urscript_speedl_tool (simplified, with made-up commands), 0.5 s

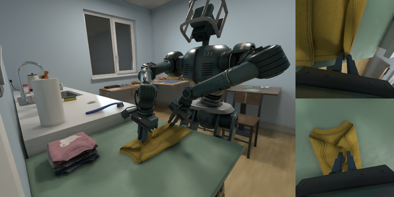R -39 301 554, -15 98 16, -68 -22 70, 14. L 117 315 744, -38 84 38, -59 -54 60, 14. Base. Camera 1182, -1 23 97, 100 5 0

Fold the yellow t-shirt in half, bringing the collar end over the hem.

right: speedl(in_tool([0.000, 0.009, 0.004, 0.13, -0.01, 0.00]), a=5)
right: rq_move(199)
left: speedl(in_tool([-0.001, 0.013, 0.005, 0.37, 0.00, 0.00]), a=5)
left: rq_move(201)
set_base([0.000, 0.000, 0.000])
